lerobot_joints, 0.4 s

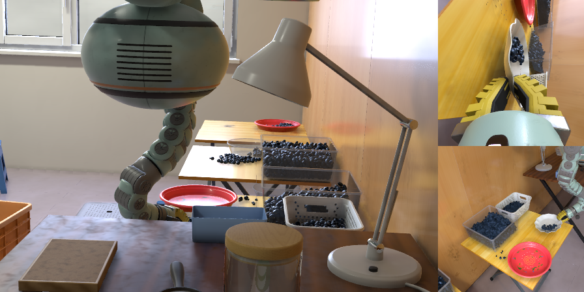R joints -98 -3 -22 13 -70 -40 79, 209 -44 62, 72 -56 -42, 32 -27 91, 2. Torso joints 525. Camera -1463 -225 646, 98 5 -21, 6 -100 4
{"j1.pos": -97.7, "j2.pos": -3.5, "j3.pos": -22.0, "j4.pos": 12.9, "j5.pos": -69.9, "j6.pos": -39.6, "j7.pos": 79.2, "grip.pos": 3, "t1.pos": 525.3}

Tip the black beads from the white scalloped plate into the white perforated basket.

{"j1.pos": -81.0, "j2.pos": -7.2, "j3.pos": -27.2, "j4.pos": 18.2, "j5.pos": -92.8, "j6.pos": -39.7, "j7.pos": 61.8, "grip.pos": 0, "t1.pos": 525.4}
